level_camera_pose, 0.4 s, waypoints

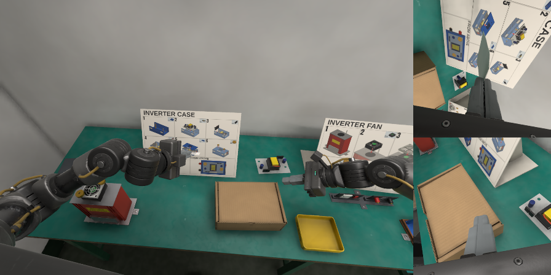R 287 641 355, -70 67 26, 35 0 94, 0. L -67 547 405, 44 63 65, 7 -74 67, 0. Base. Camera 811, 0 75 66, 100 0 0
R572660339430567526535500594000 L483637351544563565507426567000 B500500500

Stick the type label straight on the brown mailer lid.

L518645337541563566504426567000
